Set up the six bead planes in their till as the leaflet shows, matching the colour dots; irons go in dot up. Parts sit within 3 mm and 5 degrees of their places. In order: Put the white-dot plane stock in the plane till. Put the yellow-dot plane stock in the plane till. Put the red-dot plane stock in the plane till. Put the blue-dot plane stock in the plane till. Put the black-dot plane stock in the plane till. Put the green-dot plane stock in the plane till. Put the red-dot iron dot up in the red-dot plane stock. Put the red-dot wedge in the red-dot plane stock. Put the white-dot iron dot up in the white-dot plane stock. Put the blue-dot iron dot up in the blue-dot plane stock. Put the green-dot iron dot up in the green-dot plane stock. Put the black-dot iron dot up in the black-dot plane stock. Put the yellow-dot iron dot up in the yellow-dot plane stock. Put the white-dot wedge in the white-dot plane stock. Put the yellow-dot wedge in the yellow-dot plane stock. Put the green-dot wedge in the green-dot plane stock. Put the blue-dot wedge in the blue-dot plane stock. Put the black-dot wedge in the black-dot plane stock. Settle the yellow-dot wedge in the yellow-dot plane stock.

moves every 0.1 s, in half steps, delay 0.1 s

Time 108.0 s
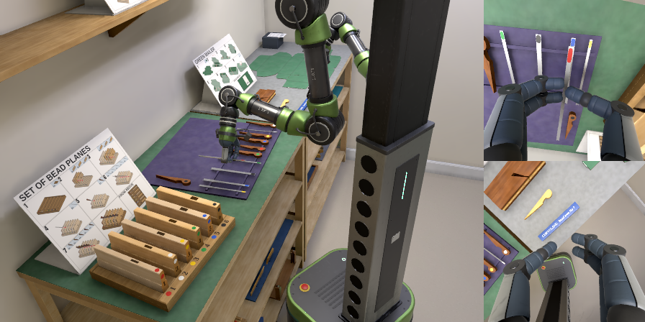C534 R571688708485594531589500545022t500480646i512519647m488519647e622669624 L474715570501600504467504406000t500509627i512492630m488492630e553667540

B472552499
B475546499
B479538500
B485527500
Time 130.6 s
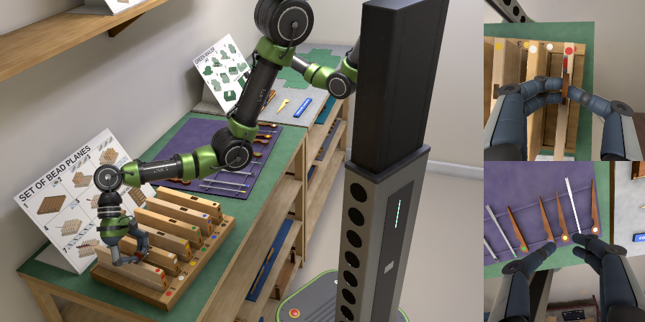C534 R506700655490599506549500587024t500479645i512520646m488520646e583662610 L415711456541590487453508412001t500510629i512492629m488493629e482659506

Lt500501500i500499500m500499500
Lt500502500i500498500m500498500
Lt500503500i500496501m500496501
Lt500503500
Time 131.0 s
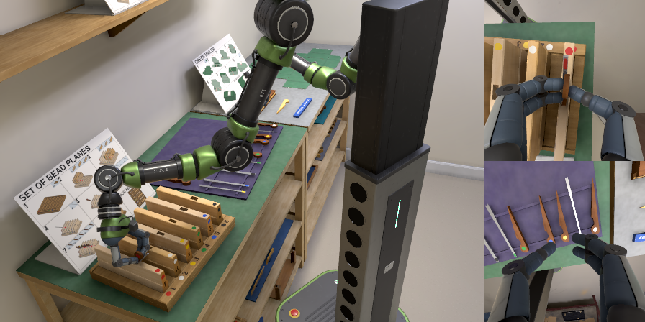C534 R506700655490599506549500587024t500479645i512520646m488520646e583662610 L415712455541590487453508412005t500513629i512492627m488491629e482659506

Li500496503
Lt500501500i500495504
hold
Li500494505
Li500493505
hold
L507496499i500493506
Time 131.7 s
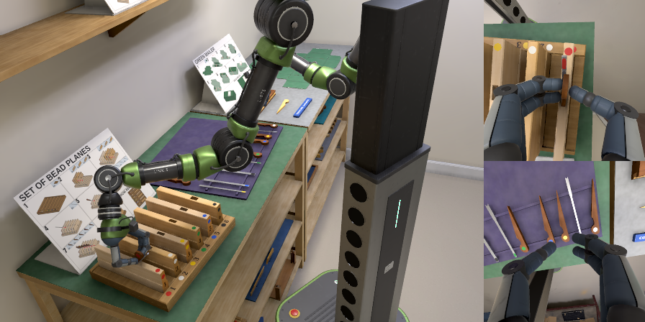C534 R506700655490599506549500587024t500479645i512520646m488520646e584662610 L415712455541590487453508412008t500515629i512490627m488489630e482659506

L497468501i500493506
L485436504
L478408506i500498502m500498500
L482404507i500502498
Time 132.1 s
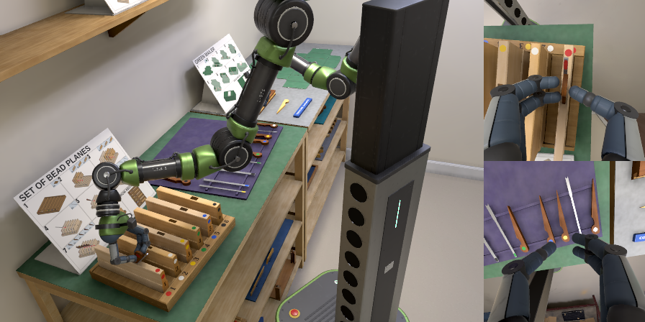C534 R506700655490599506549500587024t500479645i512520646m488520646e583662610 L413705456541590487453508412011t500515629i512484633m488489630e480658505

L491432505
hold
Lm500499500
Lm500499501
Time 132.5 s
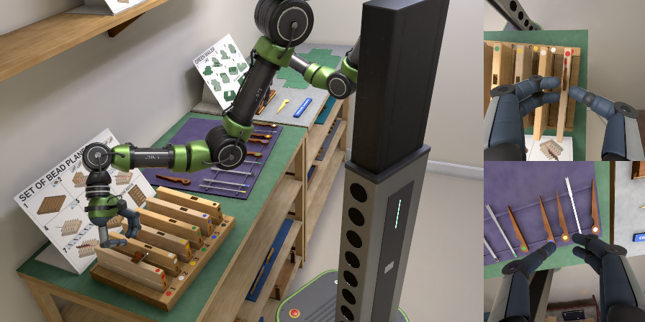C534 R506700655490599506549500587024t500479645i512520646m488520646e583662610 L411695457541590487453508412011t500515629i512486631m488487630e478657505

hold
hold
B502497500
B505491500
B509483500
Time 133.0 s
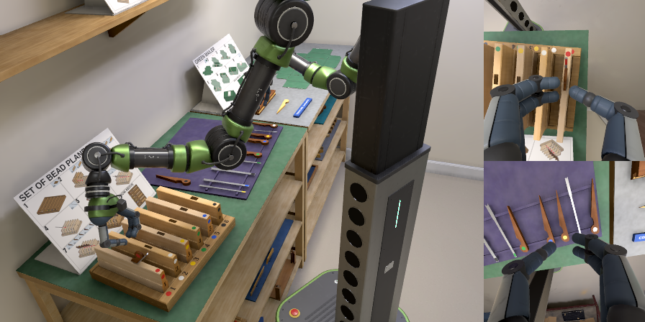C534 R506700655490599506549500587024t500479645i512520646m488520646e584662610 L411695457541590487454509412012t500515629i512486630m488486631e478657506

B513476500
B518469500
L507494505 B521463500
B524457499
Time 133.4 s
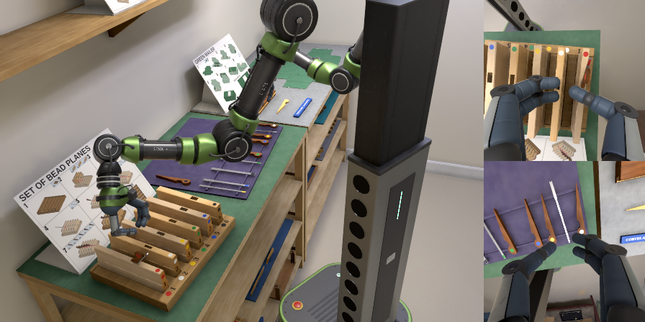C534 R512700667490599506549500587024t500479645i512520646m488520646e588662621 L417695469541590487454509412012t500515629i512486630m488486631e483657516

B526452499
B529448500
B531445500
B533442500
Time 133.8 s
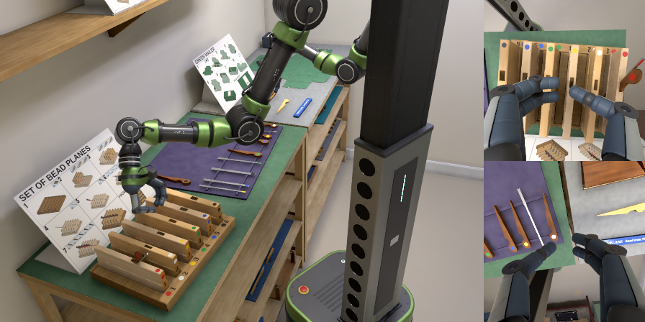C534 R522700689490599506549500587024t500479645i512520646m488520646e598662641 L426695491541590487453509412012t500515629i512486630m488486631e492657536

B534439499
B535437499
B536436499
B536436500
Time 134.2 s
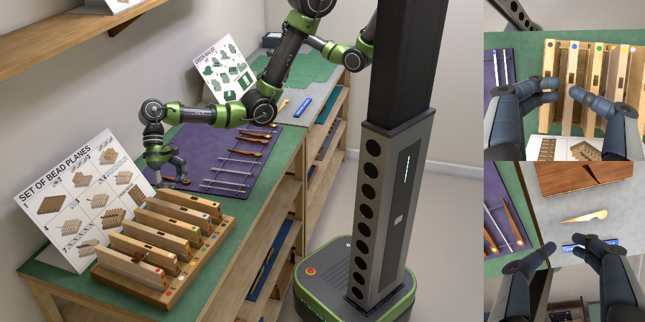C534 R536700721490599506549500587024t500479645i512520646m488520646e613662675 L440695523541590487453508412012t500515629i512486630m488486631e507657571

B535437500
B534439500
B532442499
B531445499
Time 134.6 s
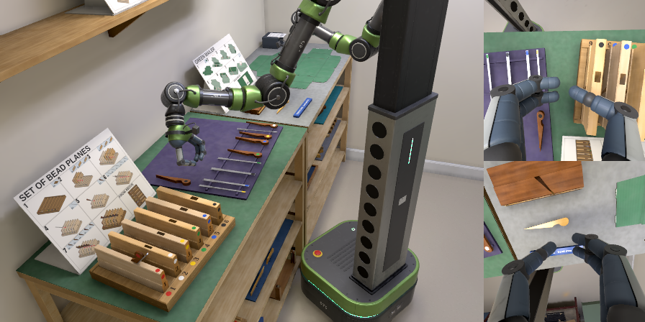C534 R548700748490599506549500587024t500479645i512520646m488520646e625662702 L452694550541590487453508412012t500515629i512486630m488486631e519657598

B529449500
B526454500
B523459500
B520464499
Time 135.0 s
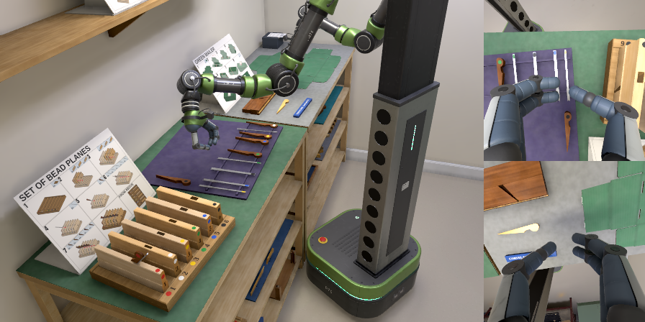C534 R558700769490599506549500587024t500479645i512520646m488520646e635662724 L462694572541590487453508412012t500515629i512486630m488486631e529657619

B516470500
B512477500
B509484500
B505492500
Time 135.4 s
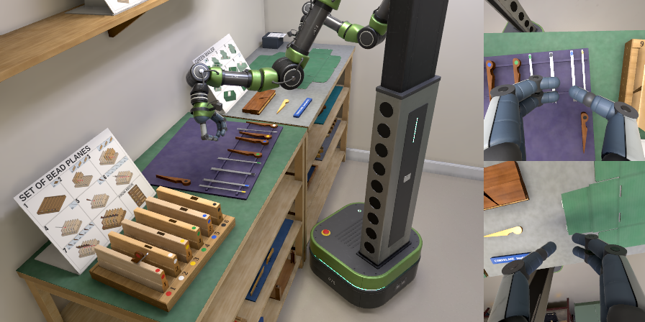C534 R563700780489599506549500587024t500479645i512520646m488520646e640662734 L467694582541590487453508412012t500515629i512486630m488486631e534657630

hold
hold
hold
hold
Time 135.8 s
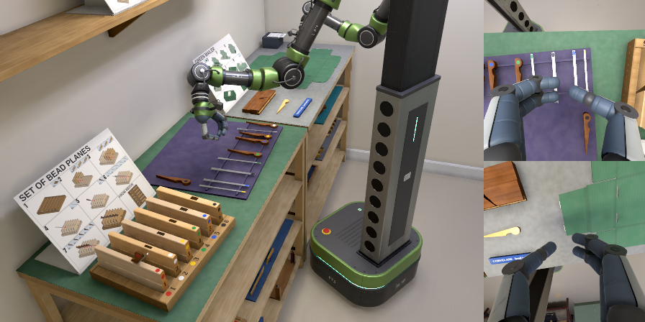C534 R563700780490599506549500587024t500479645i512520646m488520646e640662735 L467695582541590487453509412012t500515629i512486630m488486631e534657631

hold
hold
hold
hold
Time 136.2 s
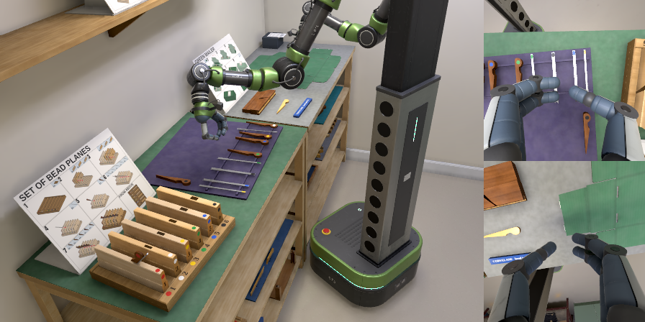C534 R563700781490599506549500587024t500479645i512520646m488520646e640662735 L467694583541590487453508412012t500515629i512486630m488486631e534657631

hold
L516508524500498504500
L531518553503496508500t500498499i500502499m500502499
L548528585503494512500t500500501i500500501m500501500
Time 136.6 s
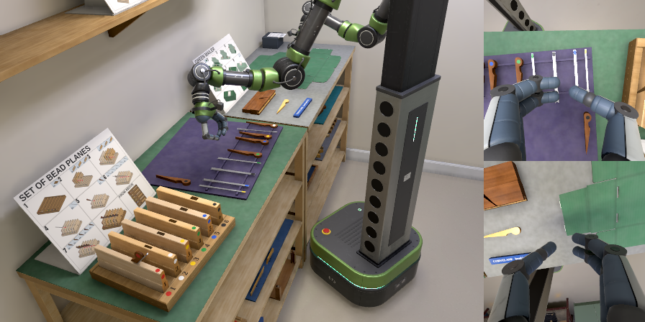C534 R563700780490599506549500587024t500479645i512520646m488520646e640662735 L468696585540591487454508412012t500515629i512486630m488486631e535657631

L555530599504494515500t500498499i500501499m500502499
L561534605504492515500t500500501i500501500m500500501
L561536605504492515500i500501500
L559538605507492514500m500499500
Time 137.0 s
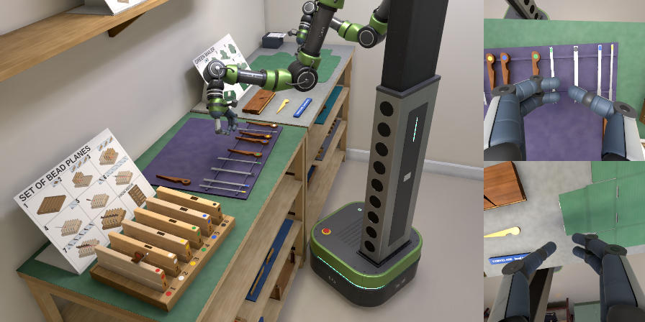C534 R563700781490599506549500587024t500479645i512520646m488520646e640662735 L478702605531595491457505410010t500514630i512487630m488487631e552665640

L557540604507492514500
L557538604506492516500
L558538606504492515500
L560536607506492516500
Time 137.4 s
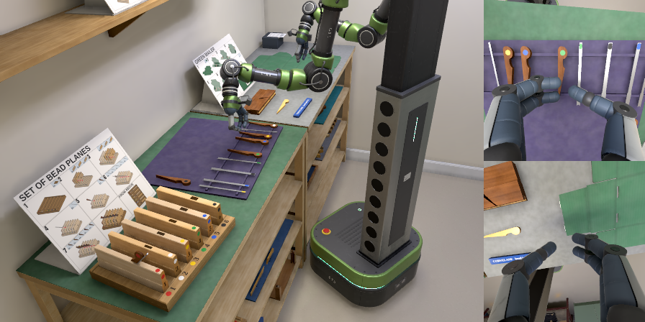C534 R563700780490599506549500587024t500479645i512520646m488520646e640662735 L488710623522597495461504408010t500514630i512487631m488487630e568668644

L560536607507492514500
L559536605507492514500
L559538605506492516500
L559540605506492516500
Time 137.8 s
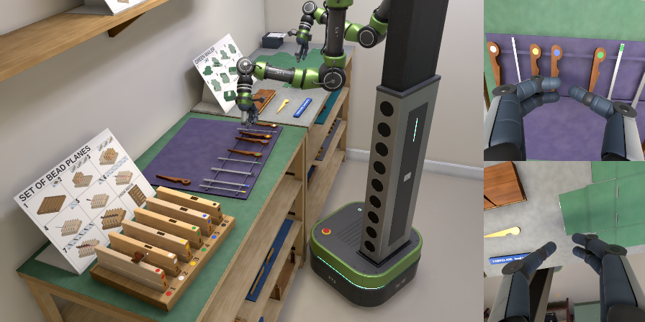C534 R563700780490599506549500587024t500479645i512520646m488520646e640662735 L497715640514599498464504407010t500514630i512487631m488487630e578669645

L559540605506492516500
L554542600507492514500
L548548589506494511500
L535556564505496509500
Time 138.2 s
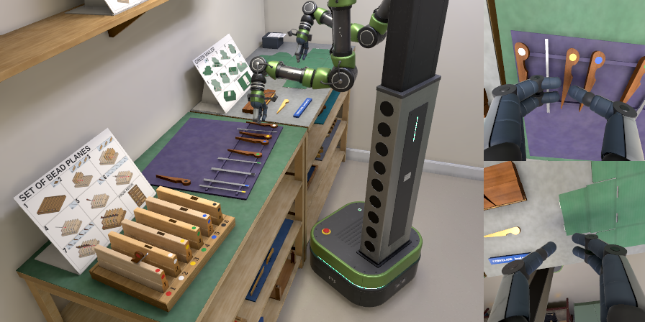C534 R563700780490599506549500587024t500479645i512520646m488520646e640662735 L506723659504600501468503405010t500514630i512487631m488487630e588668641

L522560540
L510544517504498502500
L504522506
hold
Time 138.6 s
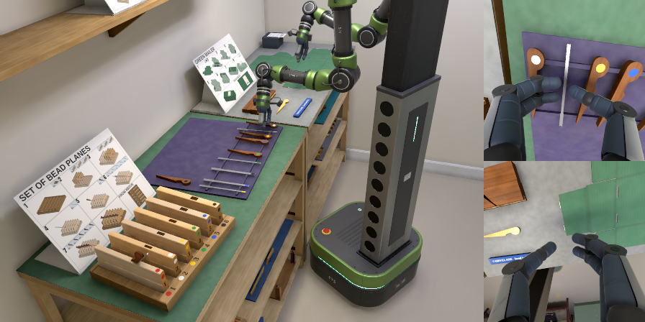C534 R563700781490599506549500587024t500479645i512520646m488520646e640662735 L510732666501600503470503405010t500514630i512487631m488487630e589668638

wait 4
L501500498
hold
hold
hold
L501516498
L501534498
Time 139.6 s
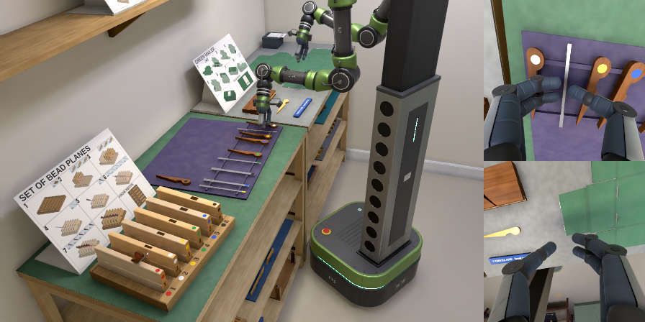C534 R563700780490599506549500587024t500479645i512520646m488520646e640662735 L510733666501600504470504405010t500514630i512487631m488487630e589668638

L501540498
L501536498499500502500
L501528498
L503524499
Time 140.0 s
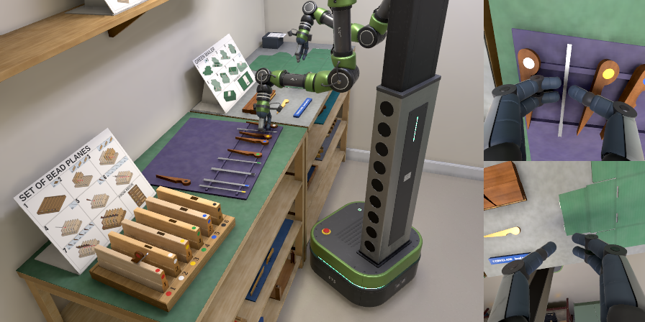C534 R563700780490599506549500587024t500479645i512520646m488520646e640662735 L509739666501600503470503405010t500514630i512487631m488487630e588668639

L503514499
L502512501
Lt500501501
hold
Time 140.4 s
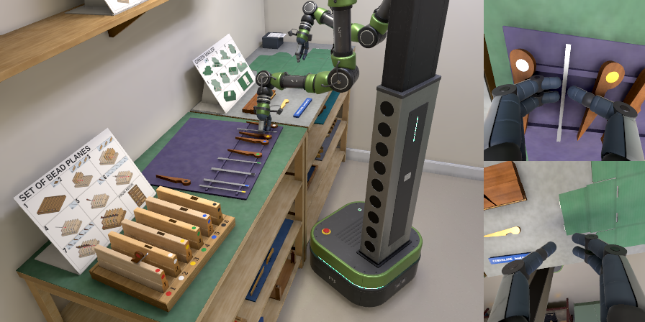C534 R563700780489599506549500587024t500479645i512520646m488520646e640661735 L509741665500600503470503405009t500513628i512487631m488487630e588668639

Lt500502502
Lt500499502i500504500m500504500
Lt500498502i500505500m500505500
hold
Lt500498502i500505500m500505500
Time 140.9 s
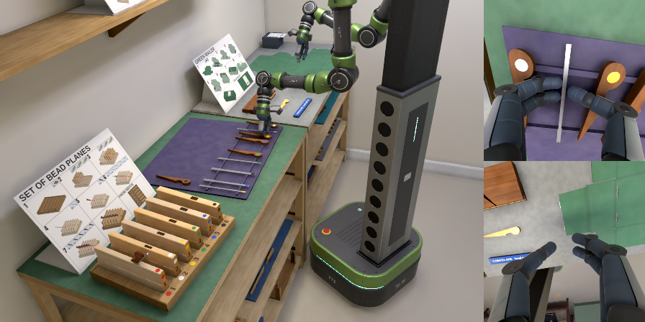C534 R563700780490599506549500587024t500479645i512520646m488520646e640661735 L509741665500600503470503405004t500512628i512491630m488490630e588668639

L504508502t500502502i500505500m500505500
Lt500501501i500501500m500501500
Lt500498499i500501498m500501498
Lt500494497i500503497m500503497
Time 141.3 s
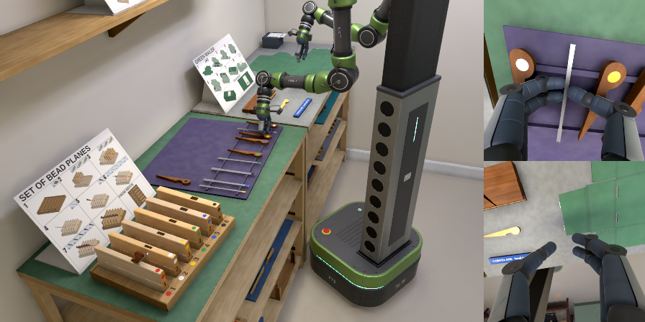C534 R563700781490599506549500587024t500479645i512520646m488520646e640661735 L509741666500600503470503405002t500512628i512493630m488493631e588668639

L503506499t500493497
L503498499m500504498
L503488499t500495499
L503476499i500504498
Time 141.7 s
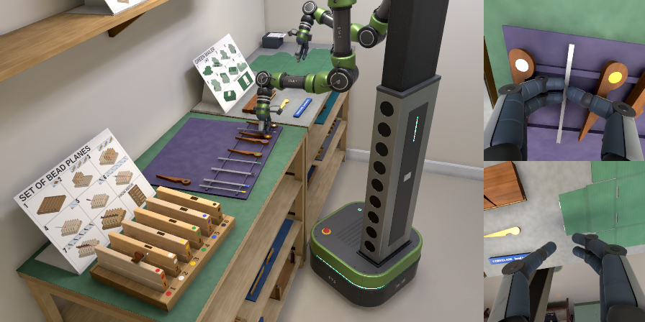C534 R563700781490599506549500587024t500479645i512520646m488520646e640662735 L509741666501600503470503405000t500510627i512493629m488493629e588668639

L503464499t500495498i500505498m500505498
L503446499
L503432499
L503430499
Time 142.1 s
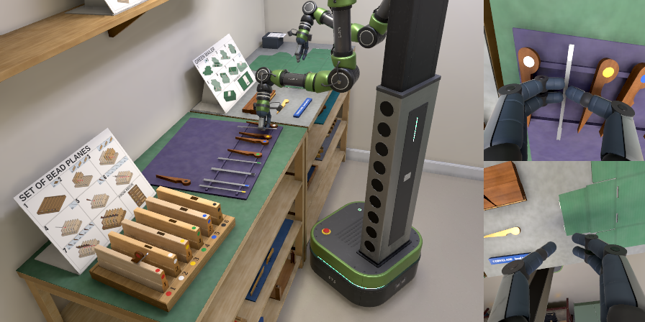C534 R563700781490599506549500587024t500479645i512520646m488520646e640662735 L509736666501600503470503405000t500510627i512493630m488492630e589668638

L503440499
L503462499
hold
hold
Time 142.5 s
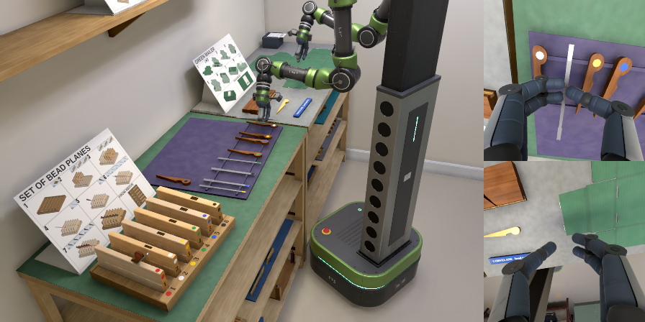C534 R563700780490599506549500587024t500479645i512520646m488520646e640662735 L509725666501600503470503405000t500510627i512493630m488493630e590668638

hold
hold
B498504500
B494511500
B489519500
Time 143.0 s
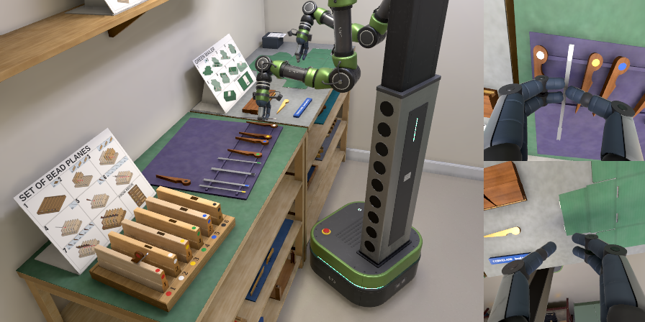C534 R563700780489599506549500587024t500479645i512520646m488520646e640662735 L509724665501600503470503405000t500510627i512493630m488492630e589668638

B484527500
B479535500
B476542500
B473547500
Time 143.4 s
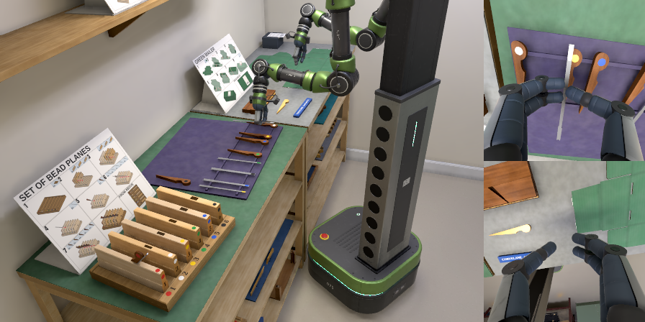C534 R558700769489599506549500587024t500479645i512520646m488520646e635662723 L505724654501600503470503405000t500510627i512493630m488492630e585668626

B470551500
B468555499
B466559499
B465561500
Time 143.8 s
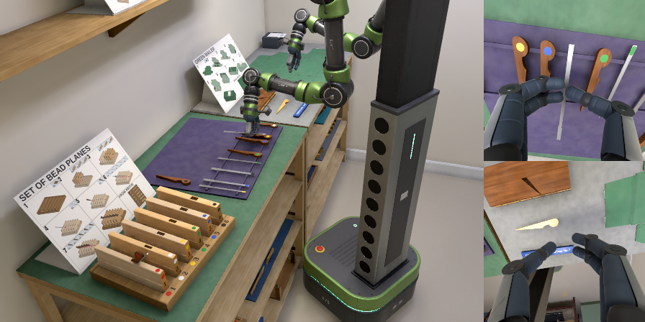C534 R548700746490599506549500587024t500479645i512520646m488520646e625662700 L495725631501600503470503405000t500510627i512493630m488492630e575668603

B464561500
B464561500
B465560500
B467557500
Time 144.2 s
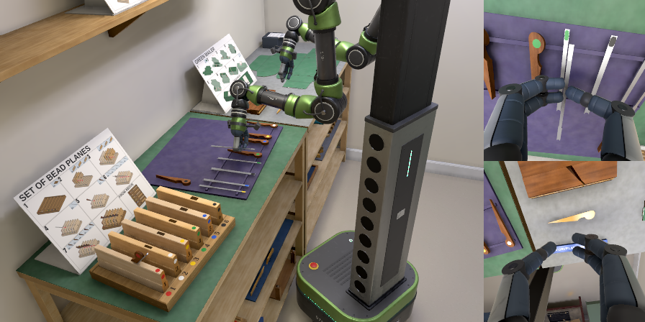C534 R536700718490599506549500587024t500479645i512520646m488520646e613662672 L482725603501600503470503405000t500510627i512493630m488492630e563668576

B469553500
B472549500
B475544500
B478537500
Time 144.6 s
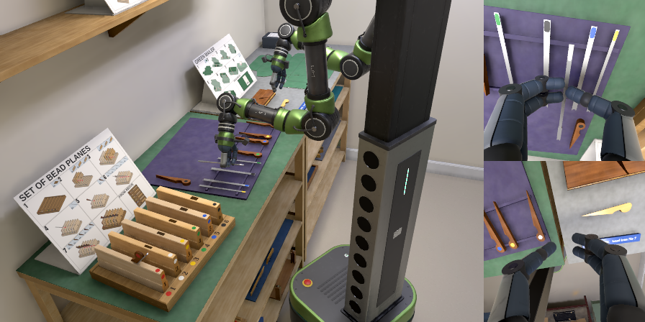C534 R524700691490599506549500587024t500479645i512520646m488520646e600661643 L470725576501600503470503405000t500510627i512493630m488493630e549668546

B482530500
B487523500
B491515500
L503498503 B496507500
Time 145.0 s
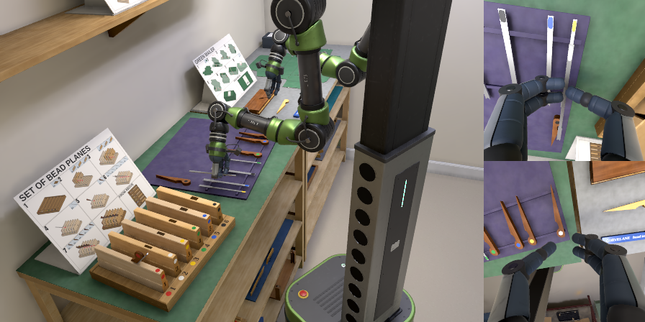C534 R519700678490599506549500587024t500479645i512520646m488520646e596662632 L465725563501600503470503405000t500510627i512493630m488493630e545668535

hold
hold
hold
hold
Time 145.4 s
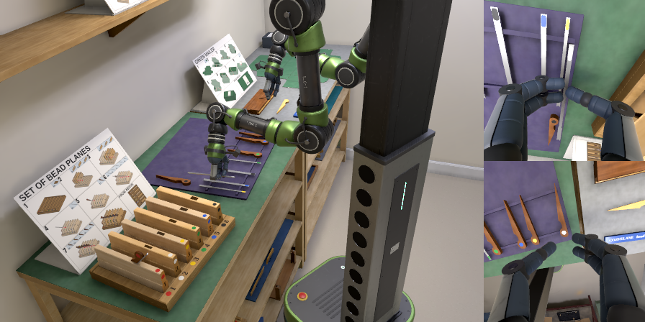C534 R519700678490599506549500587024t500479645i512520646m488520646e595662632 L465725563501600503470503405000t500510627i512493630m488493630e544668535

hold
hold
hold
hold
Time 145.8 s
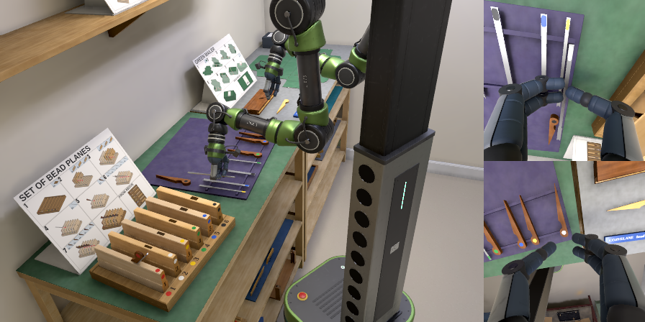C534 R518700677490599506549500587024t500479645i512520646m488520646e595662632 L464725562501600503470503405000t500510627i512493630m488493630e545668535

hold
L505468489498518495500t500494497m500506496
L508434477494538489500
L512400464490554483500
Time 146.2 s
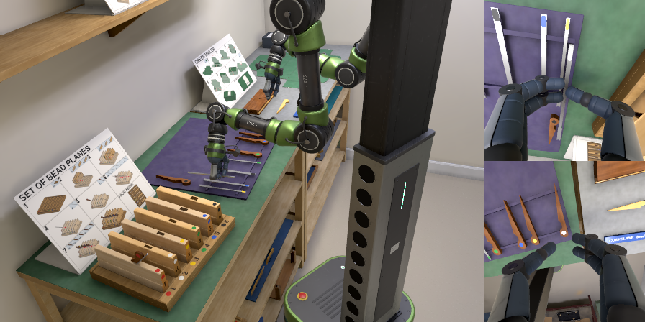C534 R518700678490599506549500587024t500479645i512520646m488520646e595662632 L465724562502600503467503405000t500510627i512493630m488493630e545668535

L515384456487558479500
L512376448486554478500
L507378440483546479500
L496390424479534478500
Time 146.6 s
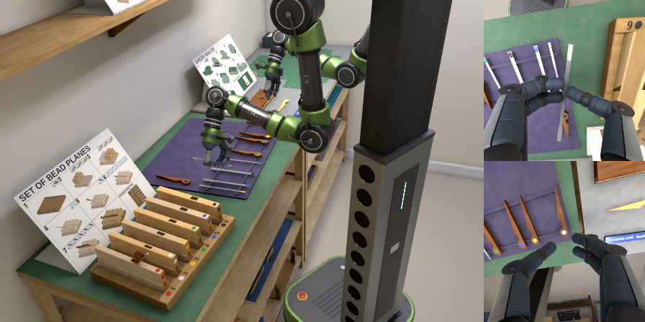C534 R519700677490599506549500587024t500479645i512520646m488520646e595662632 L467702554514599492436503423000t500510627i512493630m488493630e545668536

L488404409477524477500
L477424394477514477500
L471442382477504477500
L463466375478494480500
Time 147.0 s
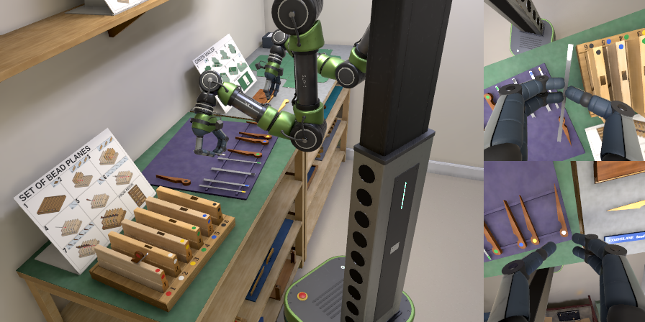C534 R518700678490599506549500587024t500479645i512520646m488520646e595662632 L464685537525594477426504433000t500510627i512493630m488493630e537669540

L456482371478486480500
L452494370480480480500
L450500371482476481500
L448502370482474481500
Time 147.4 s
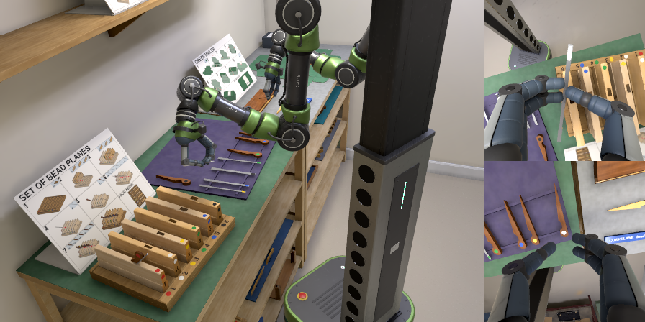C534 R518700677490599506549500587024t500479645i512520646m488520646e595662632 L457682515539587470433505426000t500510627i512493630m488493630e523668542

L448504370483472479500
L449504368485472480500
L449504368487474479500
L449504368487478479500
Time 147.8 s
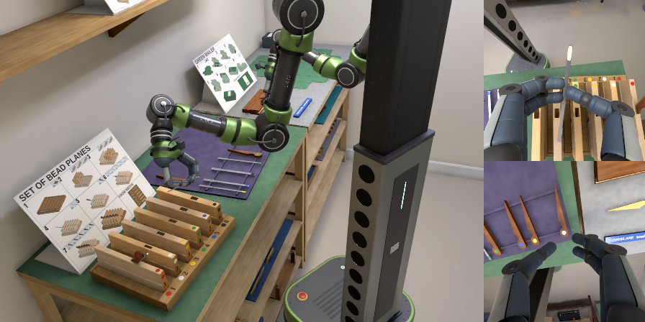C534 R518700677490599506549500587024t500479645i512520646m488520646e595662632 L448682492555578470447505415000t500510627i512493630m488493630e505664536

L450504371487482479500
L455510380488488482500
L460518393489492484500
L470532424493498490500
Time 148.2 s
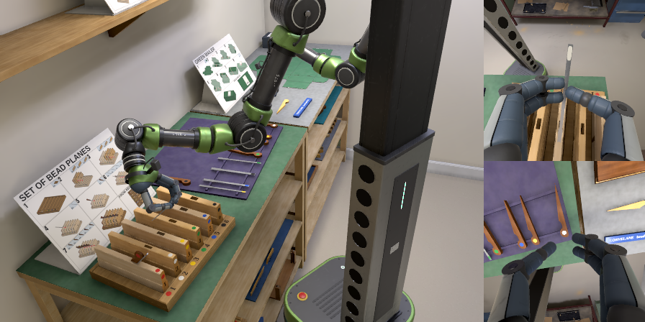C534 R518700677490599506549500587024t500479645i512520646m488520646e595662632 L439683470568568472457506410000t500510627i512493630m488493630e488656526

L481544454496500494500
L491536481
hold
hold
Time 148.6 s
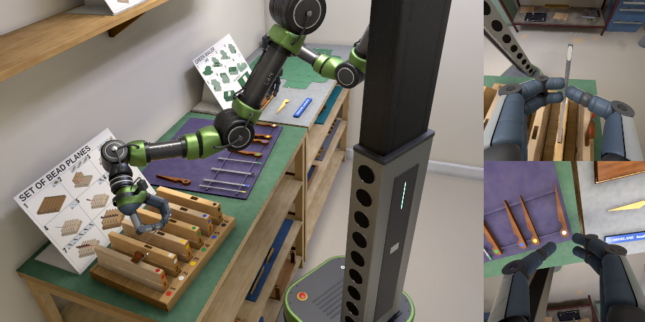C534 R518700677490599506549500587024t500479645i512520646m488520646e595662632 L435689462572564472458506409000t500510627i512493630m488493630e484653523

hold
hold
L503508497491510505500
L506514496483520508500
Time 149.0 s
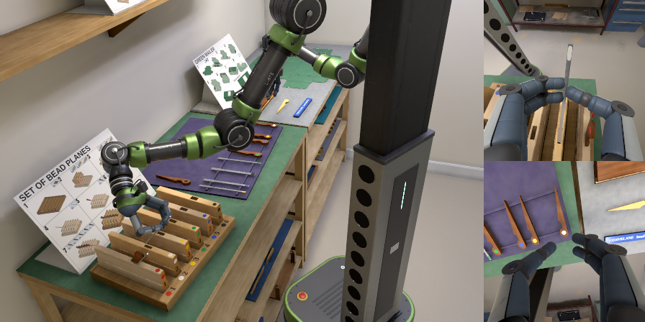C534 R518700677490599506549500587024t500479645i512520646m488520646e595662632 L435690462571564471458506409000t500510627i512493630m488493630e485654524

L509516495483520508500
L513510495489512504500
L512506497
L510506498
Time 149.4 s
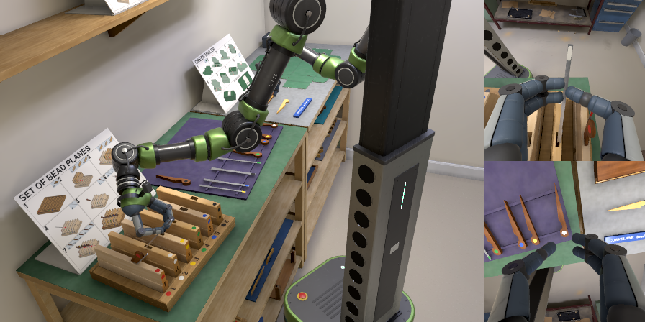C534 R518700677490599506549500587024t500479645i512520646m488520646e595662632 L436693461565564459449496414000t500510627i512493630m488493630e491658527

L507504499
L508502501i500506497m500505498
hold
L507500503
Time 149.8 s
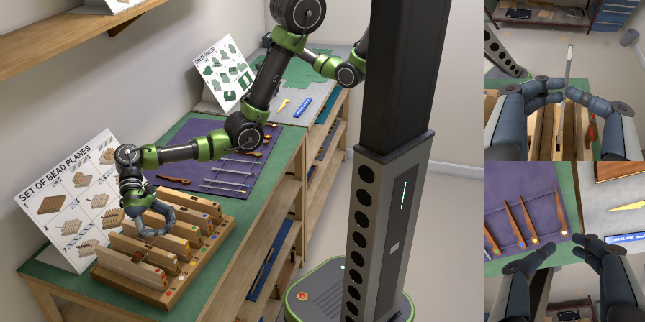C534 R518700677490599506549500587024t500479645i512520646m488520646e595662632 L437694460565563458449496414000t500510627i512493630m488493630e491658527

L504502502
L503506499
hold
hold
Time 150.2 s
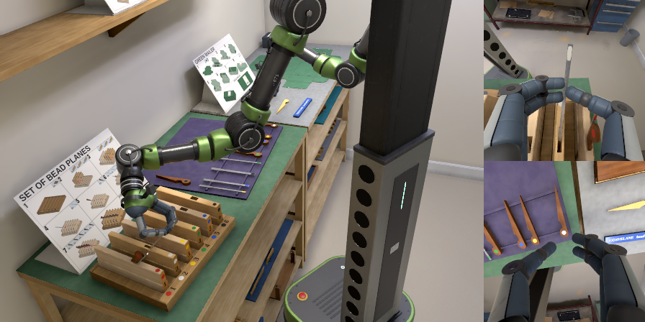C534 R518700677490599506549500587024t500479645i512520646m488520646e595662632 L437694461565563458449496414000t500510627i512493630m488493630e491658527

L503500499
hold
L503498499
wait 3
L496510505
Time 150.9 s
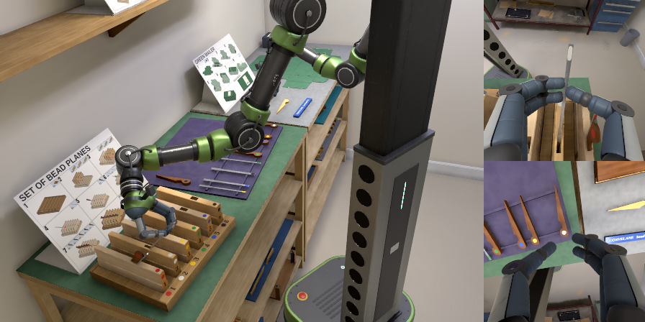C534 R518700677490599506549500587024t500479645i512520646m488520646e595662632 L437695460565563458449496414000t500510627i512493630m488493630e491658527

L487520510
L476532514
L470538518498500499500
L464544521496500498500
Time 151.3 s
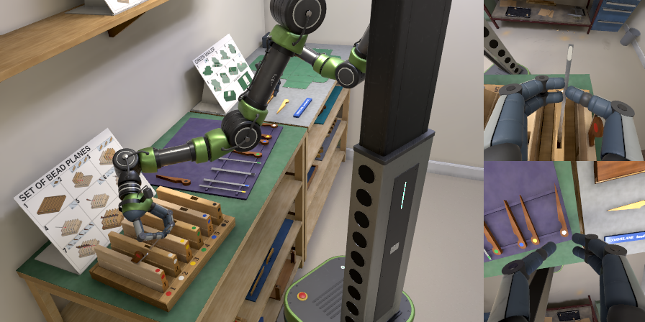C534 R518700677490599506549500587024t500479645i512520646m488520646e595662632 L433700463566563458449496414000t500510627i512493630m488493630e487656527

L462546522495500498500
L462544522496498498500
L468540519
L474534515500500500500
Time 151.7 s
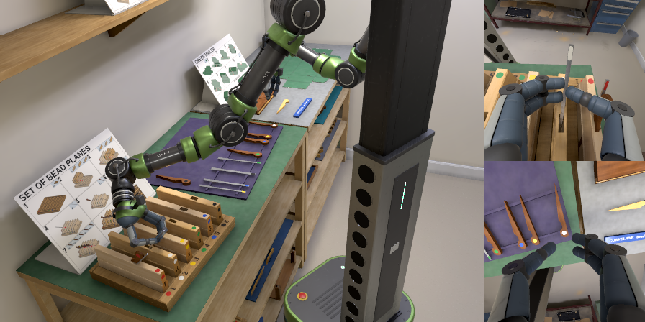C534 R518700677490599506549500587024t500479645i512520646m488520646e595662632 L426708466567560457450495414000t500510627i512493630m488493630e477649527

L482528512
L490516509
hold
hold
